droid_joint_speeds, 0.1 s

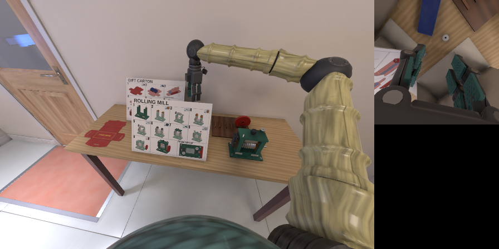R joints 115 43 76 95 109 92 132, 771 -207 1015, 0 1 -100, -99 -14 0, 50. Torso joints 502. Camera 133 -19 1359, 74 -17 -65, -23 -97 0

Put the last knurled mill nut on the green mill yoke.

[-0.16, 0.18, -0.15, 0.21, -0.21, -0.26, 0.22, 0.55, -0.005]
